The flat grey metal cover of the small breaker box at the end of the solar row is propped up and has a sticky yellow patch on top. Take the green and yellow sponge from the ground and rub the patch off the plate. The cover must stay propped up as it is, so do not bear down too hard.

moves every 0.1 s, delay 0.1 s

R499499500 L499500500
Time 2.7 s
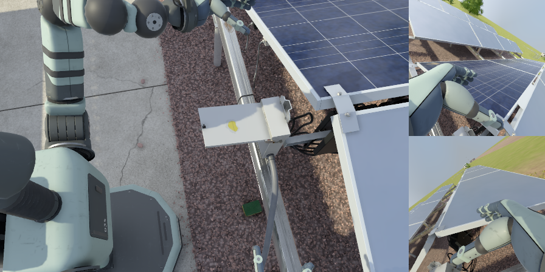C567 R541648251527515595595510471080t513490603i518589604m503590605r489590602e464657160 L528615364594526477480486403081t513510603i518411604m503411605r489410602e428621378

L500502498502502501500
L503507493504504502500
L506513488507507503500
L509519483511510505500
L510523480512512506500
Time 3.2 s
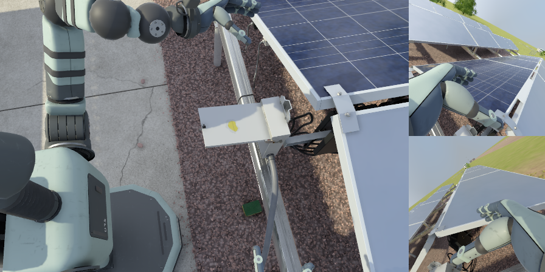C567 R541648251527515595595510471080t513490603i518589604m503590605r489590602e464657160 L530619361591531472473492404081t513510603i518411604m503411605r489410602e429622379

L510524478513513506500
L509525477513513505500
L508526477513513505500
L507525478513513505500
L505523478513512505500
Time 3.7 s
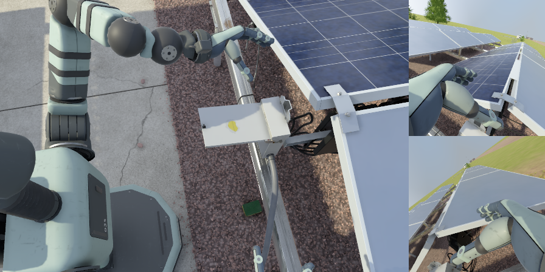C567 R541648251527515595595510471080t513490603i518589604m503590605r489590602e464657160 L535633349579548462452510413081t513510603i518411604m503411605r489410602e432624380

L504522477514511505500
L503522477515510505500
L503521478515510505500
L502522479515511505500
L501523478515511504500
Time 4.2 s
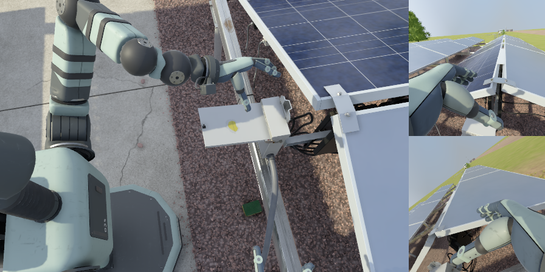C567 R541648251527515595595510471080t513490603i518589604m503590605r489590602e464657160 L537645337566565462435526429081t513510603i518411604m503411605r489410602e437624378

L500522479515511504500
L500521478515511504500e514500492
L500521478515511504500
L500520477515511504500
L499520478515511504500
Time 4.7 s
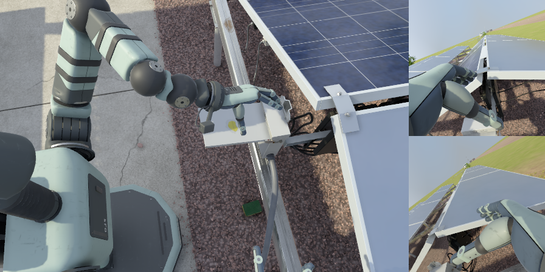C567 R541648251527515595595510471080t513490603i518589604m503590605r489590602e464658160 L538657325554579470420537452081t513510603i518411604m503411605r489410602e443623374

L498521478514511504500
L497522478514511503500
L497522478514511503500
L498521479515511503500
L498521478514512503500
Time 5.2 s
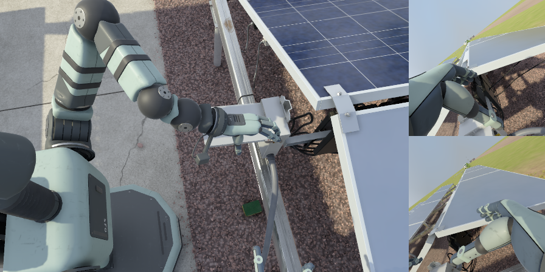C567 R541648251527515595595510471080t513490603i518589604m503590605r489590602e464657160 L537669314544588483411540479081t513510603i518411604m503411605r489410602e449621367

L498521477514512503500
L497521478514512503500
L497521478514512503500
L496520480513512503500
L496517482511510502500
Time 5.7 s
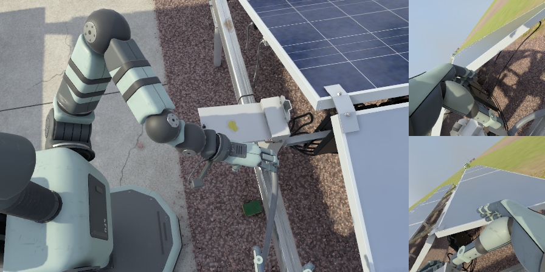C567 R541648251527515595595510471080t513490603i518589604m503590605r489590602e464657160 L536681302536593498407536510081t513510603i518411604m503411605r489410602e456620358

L497514486508508501500e511504490
L497510490506506501500e510504493
L498506495504504501500
L498502498
hold
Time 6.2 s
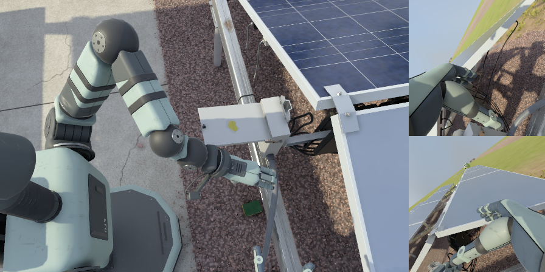C567 R541648251527515595595510471080t513490603i518589604m503590605r489590602e464657160 L535686297534594505409532525081t513510603i518411604m503411605r489410602e460621352

hold
hold
hold
hold
L498499502
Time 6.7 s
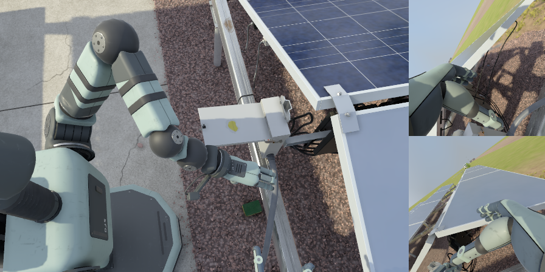C567 R541648251527515595595510471080t513490603i518589604m503590605r489590602e464657160 L535686297534594505409532525081t513510603i518411604m503411605r489410602e461621352

hold
hold
hold
hold
Lr500502500
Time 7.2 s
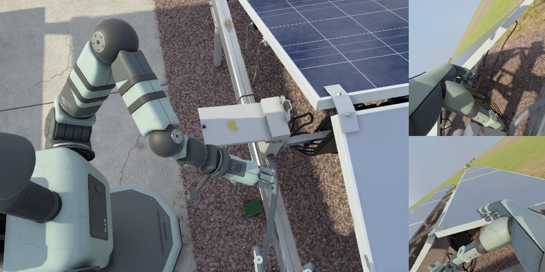C567 R541648251527515595595510471080t513490603i518589604m503590605r489590602e464657160 L535686297534594505408532525081t513510603i518411604m503411605r489410602e460621352

Li501500500m501500500r500521501
Li502500500r501546487
Lm502500500r502551465
Lr502535454
hold
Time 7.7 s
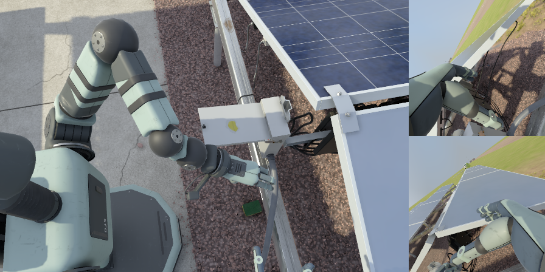C567 R541648251527515595595510471080t513490603i518589604m503590605r489590602e464657160 L535686297534594505408532525081t513510603i519411604m505411605r491461581e460621352

hold
Lr500500495
hold
R498501501 L499501501
R498504501e501505500 L499504501e500506500
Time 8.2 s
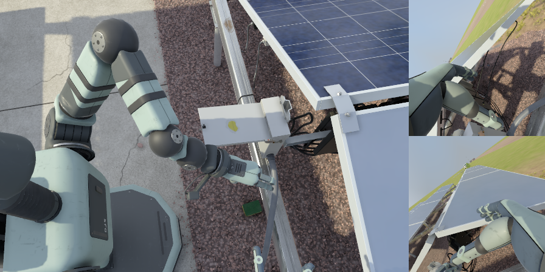C567 R541648251527515595595510471080t513490603i518589604m503590605r489590602e464657160 L535686297534594505408532525081t513511603i520411604m505411605r491466556e460621352

R499508501e501509501 L498508501e500510500
R499512501e501513501 L499511501e500513500
R499514501e501515500 L499513501e500515500
R499517501e500518500 L499517500e501519500
R499520501e500520500 L498521500e501522500
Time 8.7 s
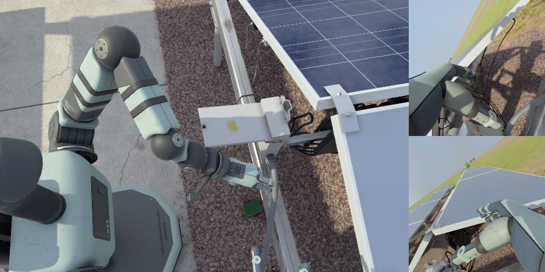C567 R541654251527515595595510471080t513490603i518589604m503590605r489590602e464663160 L535692297534594505408532525081t513511603i520411604m505411605r491466556e460626352

R498523501e500523500 L499524501e502523500
R498526501e500525499 L499527501e503524499
R499525501e500524500 L499525501e502524499
R499523500e500523500 L499523501e501524500
R499522500e500523500 L499521501e501523500
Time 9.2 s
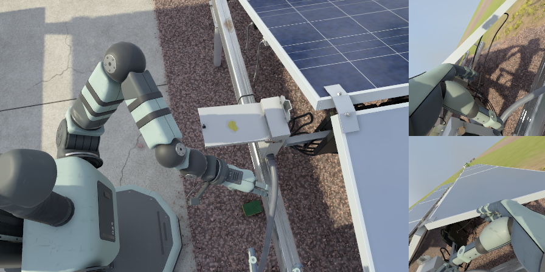C567 R541667251527515595595510471080t513490603i518589604m503590605r489590602e464674160 L535705297534594505408532525081t513511603i520411604m505411605r491466556e461638352

R498521501e501522500 L499521501e501523500
R499521501e501522500 L499521500e501523500
R499521501e501522500 L499521500e501523500
R499522501e501522500 L499522501e501522500
R499520501e500521500 L499521501e501521500
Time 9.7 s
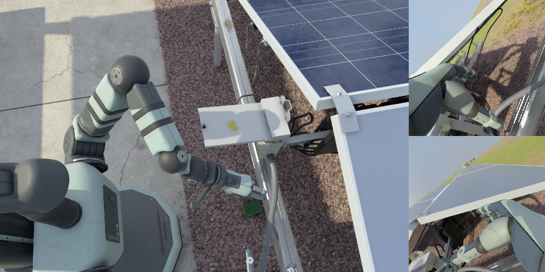C567 R541679251527515595595510471080t513490603i518589604m503590605r489590602e464686160 L535717297534594505408532525081t513511603i520411604m505411605r491466556e461649352

R499519501e500520500 L499519501e500521500
R498519501e500520500 L499519500e500522500
R498521501e500522500 L499521501e500522500
R499521501e501522500 L499521501e501522500
R499520500e501521500 L499520500e501522500
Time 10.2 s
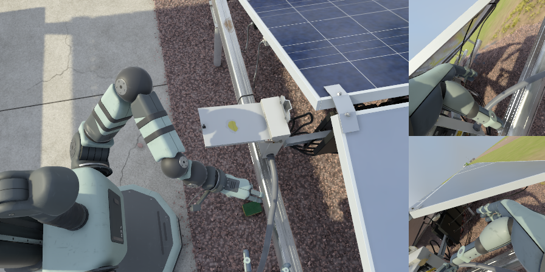C567 R540690251527515595595510471080t513490603i518589604m503590605r489590602e464697160 L535728297534594505408532525081t513511603i520411604m505411605r491466556e461660352

R499520500e500521500 L499520500e501522500
R499520501e500521500 L499520501e500522500
R499521501e501522500 L499522501e500522500
R499521501e501522500 L499521501e501522500
R499521500e500521500 L499521500e501522500
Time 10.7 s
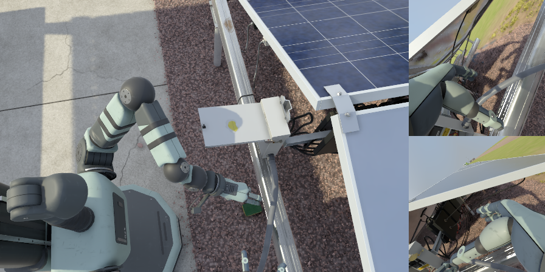C567 R540701251527515595595510471080t513490603i518589604m503590605r489590602e464708160 L535739297534594505408532525081t513511603i520411604m505411605r491466556e461671352

R499520501e500521500 L499520500e500522500
R499521501e501522500 L499521501e500523500
R499522501e501523500 L499522501e501523500
R499521500e500522500 L499522501e501523500
R499521500e500522500 L499522500e501523500
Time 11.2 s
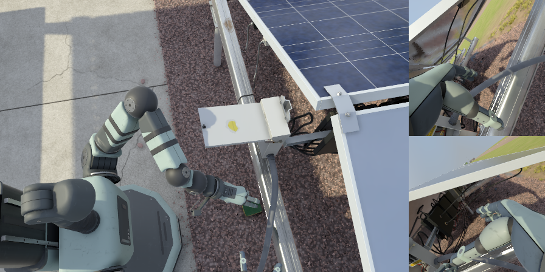C567 R541713251527515595595510471080t513490603i518589604m503590605r489590602e464720160 L535751297534594505408532525081t513511603i520411604m505411605r491466556e461683352

R499521501e500522500 L499521500e501523500
R499522501e501522500 L499522501e501523500
R499522501e501522500 L499522501e501522500
R499519501e500521500 L499519501e500521500
R499520501e500521500 L499520500e500522500
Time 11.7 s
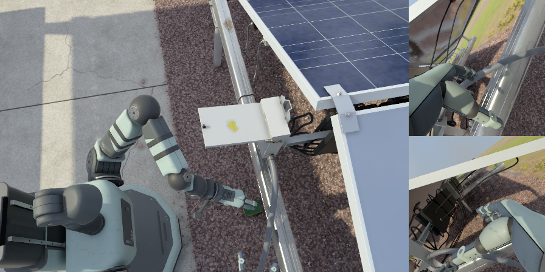C567 R541723251527515595595510471080t513490603i518589604m503590605r489590602e464731160 L535761297534594505408532525081t513511603i520411604m505411605r491466556e461694352

R499521501e500522500 L499521500e500523500
R499523500e500523500 L499523500e501524500
R499522500e500523500 L499523501e501523500
R499520501e501522500 L499521501e500522500
R499521501e501522500 L499521501e501522500
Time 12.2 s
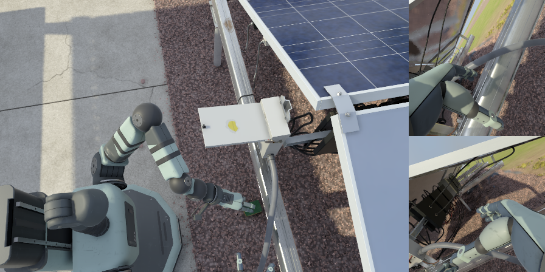C567 R541736251527515595595510471080t513490603i518589604m503590605r489590602e464743160 L535774297534594505408532525081t513511603i520411604m505411605r491466556e461706352

R499520501e500521500 L500520500e501522500
R499519500e500521500 L500519500e500522500
R499516501e501520501 L499516500e498521500
R499513501e501517501 L499513501e498518501
R499510501e500512501 L499510501e499513501
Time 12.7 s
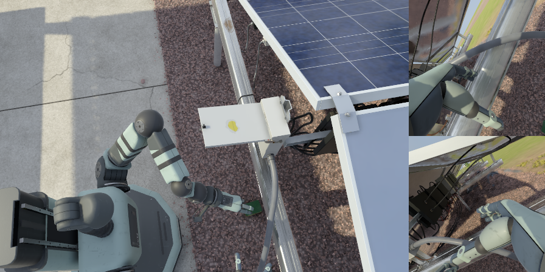C567 R540746251527515595595510471080t513490603i518589604m503590605r489590602e464754160 L535784297534594505409532525081t513511603i520411604m505411605r491466556e460717352

R499506500e500507500 L499507501e501508500
hold
hold
hold
hold
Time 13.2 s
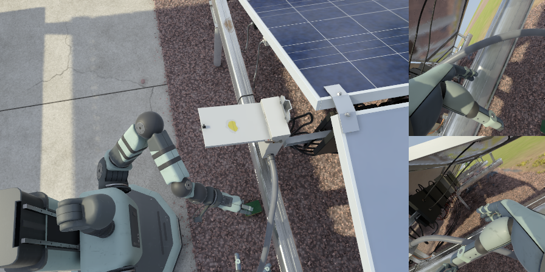C567 R541748251527515595595510471080t513490603i518589604m503590605r489590602e464757160 L535786297534594505409532525081t513511603i520411604m505411605r491466556e460721352

R499501501 L499501500
R499504501e500505500 L499504500e501505499
R499510501e500511500 L500510500e501511500
R499516500e500517500 L500517501e501518500
R499521500e500521500 L499522501e501521500
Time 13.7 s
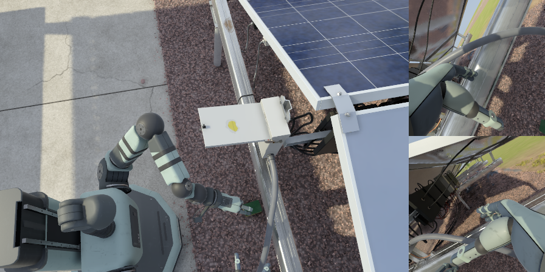C567 R540751251527515595595510471080t513490603i518589604m503590605r489590602e464759160 L535789297534594505408532525081t513511603i520411604m505411605r491466556e460723352

R499526501e500524499 L499527500e503524499
R499525501e500524500 L499525500e502523499
R500524500e500523500 L500523501e501523500
R499521500e500522500 L499520501e500522500
R499521501e501522500 L500521500e501523500
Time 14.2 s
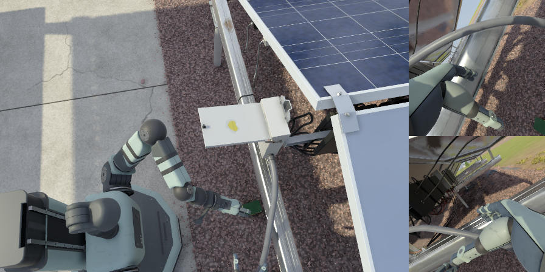C567 R540764251527515595595511471080t513490603i518589604m503590605r489590602e464771160 L535802297534594505408532525081t513511603i520411604m505411605r491466556e461734352

R499521501e501522500 L499521500e501523500
R499521501e500522500 L499521500e501523500
R499520500e500522500 L499521501e500522500
R499520500e500521500 L500520501e500522500
R500521500e500522500 L500521500e500522500
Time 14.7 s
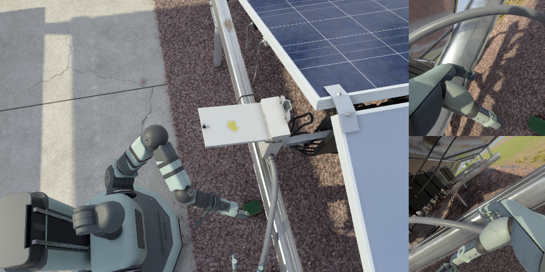C567 R540775251527515595595510471080t513490603i518589604m503590605r489590602e464782160 L535813297534594505408532525081t513511603i520411604m505411605r491466556e461746352

R500521501e501522500 L499521500e501523500
R499521501e501522500 L499521500e501522500
R499520501e500521500 L500520501e500521500
R499517500e500520501 L500518501e499521500
R500511500e501516501 L499512500e498518500
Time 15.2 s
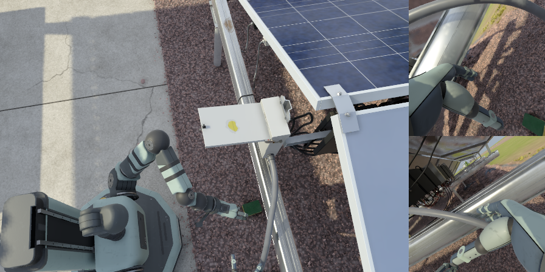C567 R540786251527515595595510471080t513490603i518589604m503590605r489590602e464794160 L535824297534594505408532525081t513511603i520411604m505411605r491466556e461757352

R499505500 L499505500
hold
R499499501
hold
hold
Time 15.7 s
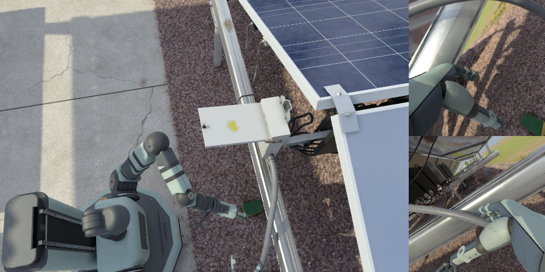C567 R540788251527515595595510471080t513490603i518589604m503590605r489590602e464798160 L535827297534594505409532525081t513511603i520411604m505411605r491466556e460761352

L502506503501503501500
L506513506503507503500
L511522511506512504500
L514527513507515504500
L515533514508517503500
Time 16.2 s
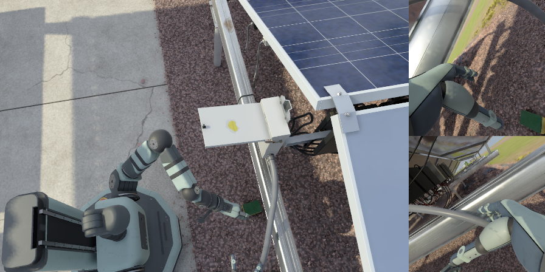C567 R540788251527515595595510471080t513490603i518589604m503590605r489590602e464798160 L538833300531595507411526537081t513511603i520411604m505411605r491466556e462765356

L517535514508518503500
L518538514508519502500
L519540514507519500500
L520544513507518499500
L522547513507518497500
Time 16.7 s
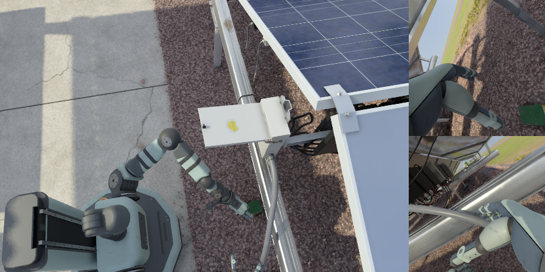C567 R540788251527515595595510471080t513490603i518589604m503590605r489590602e464798160 L546851307529595510425516564081t513511603i520411604m505411605r491466556e470777363

L523549511508517496500e520536500
L522550511508516495500e520538497
L521551509507515494500e519538493
L521552508507514493500e518540490
L520553507507512493500e518543486
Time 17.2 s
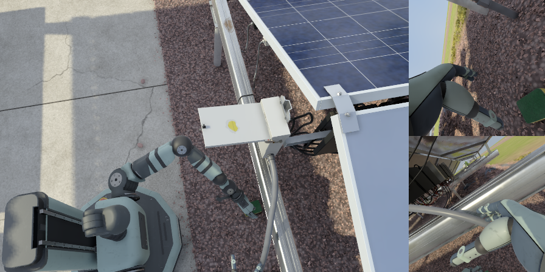C567 R540788251527515595595510471080t513490603i518589604m503590605r489590602e464798160 L559879313540591513451509587081t513511603i520411604m505411605r491466556e480795363

L518552506508510493500e514544486
L514546504507508493500
L510540503506506494500
L507530502504504495500
L505521501503503496500
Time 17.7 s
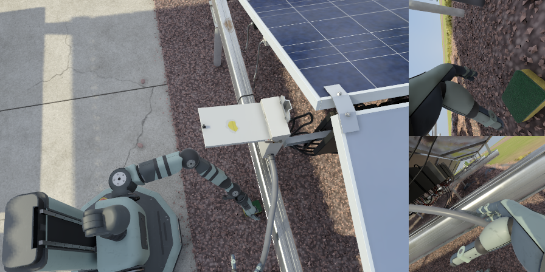C567 R540788251527515595595510471080t513490603i518589604m503590605r489590602e464798160 L567903315552584517466502594081t513511603i520411604m505411605r491466556e487816356

L503511500
hold
hold
hold
hold
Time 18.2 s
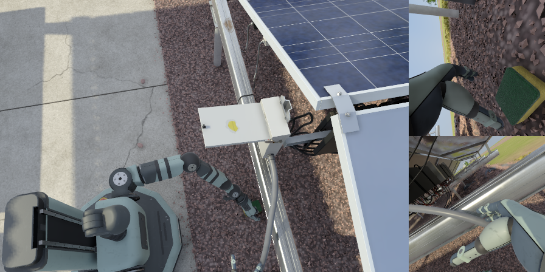C567 R540788251527515595595510471080t513490603i518589604m503590605r489590602e464798160 L568908315554582517468502595081t513511603i520411604m505411605r491466556e487821353

hold
L500499500
hold
hold
L495504502
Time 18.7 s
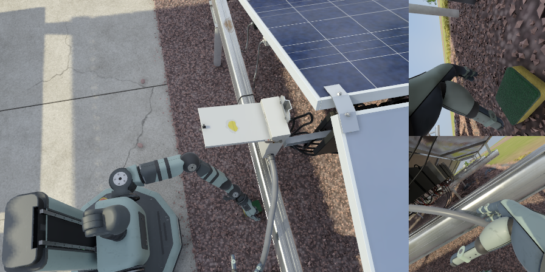C567 R540788251527515595595510471080t513490603i518589604m503590605r489590602e464798160 L568908315554582517468502595081t513511603i520411604m505411605r491466556e487821353

L490511504501501500500
L487519507
L487524508501502500500
L492525506
L499521503
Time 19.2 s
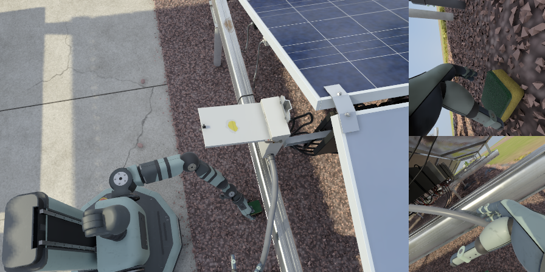C567 R540789251527515595595510471080t513490603i518589604m503590605r489590602e464798160 L563916318554582517470500595081t513511603i520411604m505411605r491466556e486825355

L503515501
L503510501
L501505500
L500501500
hold
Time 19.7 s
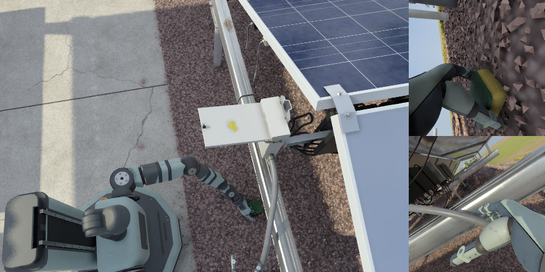C567 R540788251527515595595510471080t513490603i518589604m503590605r489590602e464798160 L564922319555582517470500595081t513511603i520411604m505411605r491466556e486832352

hold
Lt500497501i500506501m500503500
Lt500493501i500510501m500507500
Lt500490501i500512501m500510500
Lt500489500i500511500m500511500
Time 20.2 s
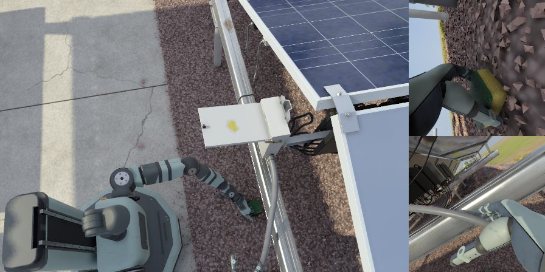C567 R540788251527515595595510471080t513490603i518589604m503590605r489590602e464798160 L564922319555582517470500595081t513508604i520417605m505413605r491466556e486832352

Lt500489500i500504500m500511500
Lt500496500i500504500m500505500
Lt500495500m500505500
Lt500484500i500508500m500506499r500500499
Lt501469496i499514499m500513498r500500497
